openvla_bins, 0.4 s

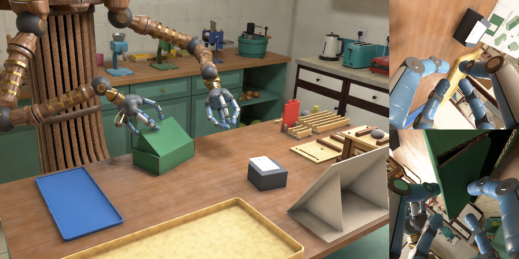R -180 -21 1697, 72 56 41, -30 -29 91, 66, tips 0 -43 179, 44 0 179, 0 43 179, -43 0 179. L 144 -27 1709, 26 85 -46, 96 -25 9, 30, tips 0 25 179, 24 0 179, 0 -24 179, -25 0 179. Base. Camera 807, 2 -92 -39

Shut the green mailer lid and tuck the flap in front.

128 128 128 127 128 127 84 128 128 128 127 129 128 128 128 128 128 128 128 150 147 100 120 172 89 39 128 128 128 128 128 128 128 128 128 128 128 128 128 128 128
